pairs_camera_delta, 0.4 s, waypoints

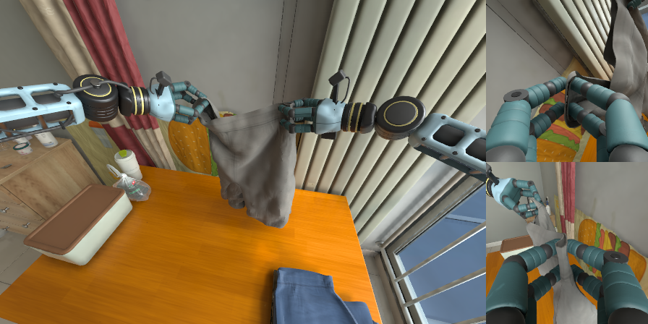R 106 -121 457, -81 -19 55, 56 -53 64, 0, tips 19 -10 129, 19 4 127, -19 7 128, -19 -8 128. L -115 -157 491, 77 -16 62, 32 93 -16, 0, tips 18 9 129, 19 -7 128, -19 -9 129, -19 7 129. Base. Head 8 40. Camera 749, 0 -76 -64

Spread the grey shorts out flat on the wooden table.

R: position x=-4 y=+2 z=+5 rotation rx=+0.0 ry=+0.0 rz=+0.1 thumb thumb_x=+0 thumb_y=+19 thumb_z=-10 index index_x=+0 index_y=-22 index_z=-14 middle middle_x=+0 middle_y=-26 middle_z=-16 ring ring_x=+0 ring_y=+27 ring_z=-17 | L: position x=-3 y=+2 z=+4 rotation rx=-8.6 ry=+2.8 rz=-18.9 grip=-1 thumb thumb_x=+1 thumb_y=-17 thumb_z=-9 index index_x=+0 index_y=+26 index_z=-16 middle middle_x=+0 middle_y=+28 middle_z=-18 ring ring_x=+0 ring_y=-26 ring_z=-17 | base forward=+0 left=+0 turn_left=+0.0
